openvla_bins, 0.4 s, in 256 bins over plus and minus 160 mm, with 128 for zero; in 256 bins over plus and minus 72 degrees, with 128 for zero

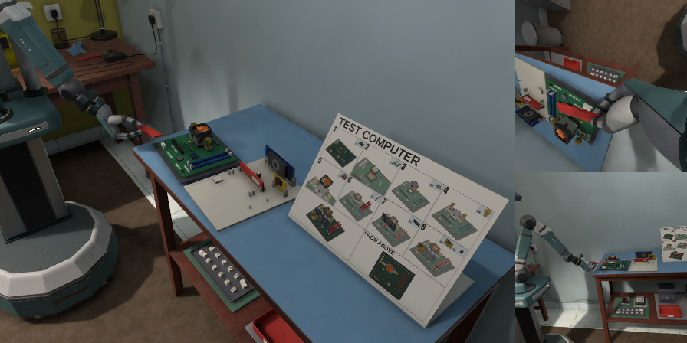R -383 -141 1298, 100 3 5, -5 92 39, 2, tips 15 37 124, 21 54 125, 5 55 125. Base. Camera 735, 0 -81 -59

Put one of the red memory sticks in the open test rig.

128 128 128 128 128 128 0 128 128 128 128 128 128 128 128 128 132 128 128
